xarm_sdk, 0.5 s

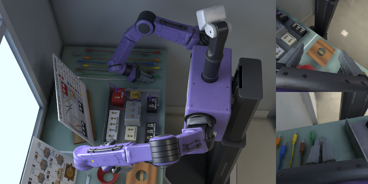R 342 -258 18, -84 -8 -53, -10 100 0, 10. L 361 323 249, -59 -39 -71, -55 83 0, 94. Base. Camera 164 906 1624, 11 -55 -83, -99 -15 -3
right.set_servo_cartesian([342.1, -257.8, 18.2, 179.9, -57.9, -174.4])
right.set_gripper_position(90)
left.set_servo_cartesian([361.0, 323.4, 248.9, -179.9, -45.1, -146.5])
left.set_gripper_position(850)
base.move(0.0, 0.0, 0.0)

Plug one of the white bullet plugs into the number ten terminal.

right.set_servo_cartesian([333.9, -241.9, 105.2, 179.5, -57.6, -169.3])
right.set_gripper_position(1)
left.set_servo_cartesian([361.2, 323.2, 249.0, -179.9, -45.1, -146.5])
base.move(0.2, 0.0, 0.0)
